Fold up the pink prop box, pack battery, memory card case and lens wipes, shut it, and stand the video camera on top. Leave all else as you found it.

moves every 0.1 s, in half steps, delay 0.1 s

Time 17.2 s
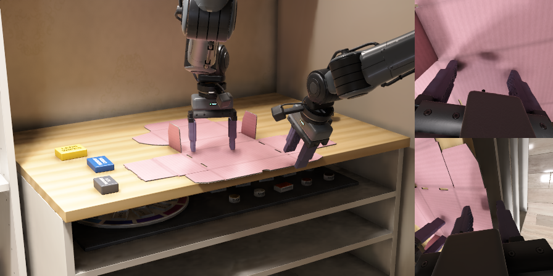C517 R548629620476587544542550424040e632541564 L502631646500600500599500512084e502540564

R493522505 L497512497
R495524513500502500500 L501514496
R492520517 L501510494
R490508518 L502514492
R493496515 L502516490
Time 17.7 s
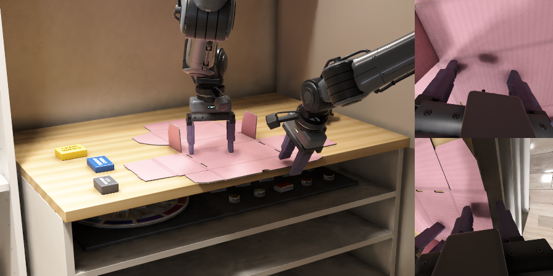C517 R546634623476587544541550424040e628542566 L502633645500600500599500511084e501539564

R496484509497500497500 L503516488
R499476506493500496500
R496468507489500495500
R493464513487500493500e493506515
R487460522485500493500
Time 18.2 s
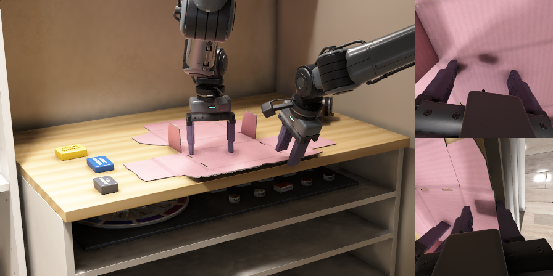C517 R545628625480590537543543421042e627542567 L502633645500600501599500512084e501540563

R483460529487500493500
R477462538493500496500
R472464545
R473472549499502506500
R475482548498502510500
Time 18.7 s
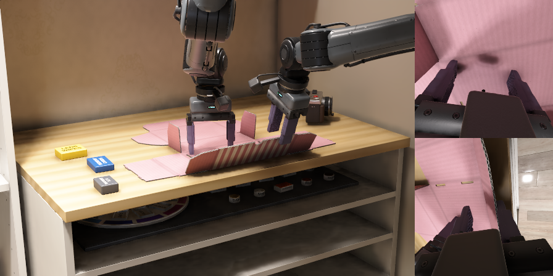C517 R540619633484594529546533417041e622545574 L502633645500600501599500512084e501540563

R478494546495500511500
R476502546495500511500
R478512542496502509500
R482520537498500508500
R485524530499500506500e477502513
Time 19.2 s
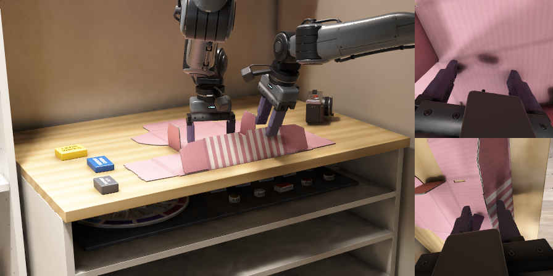C517 R534619645475594524542533415041e613545574 L502633645500600501599500512084e501540563

R491526523499500506500e482502515
R495522515
R498520510
R498518508
R501514504
